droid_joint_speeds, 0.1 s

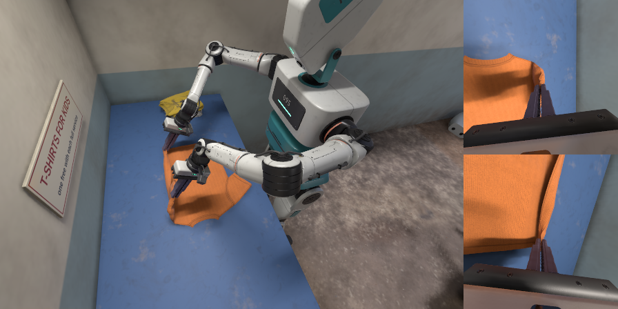R joints 90 45 -117 97 -127 47 -20, 592 -239 45, 52 2 -85, 85 3 52, 4. L joints 104 16 -123 93 68 -57 1, 588 75 111, 51 2 -86, 86 4 51, 4. Torso joints 387. Base. Camera 570 531 858, -26 -60 -76, -94 32 8

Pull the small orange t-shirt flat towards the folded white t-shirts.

[0.12, -0.13, -0.09, -0.20, 0.58, 0.05, -0.37, 1.00, -0.02, 0.05, 0.10, 0.02, 0.41, -0.09, -0.26, 0.95, 0.009, 0.000, 0.000, 0.00]
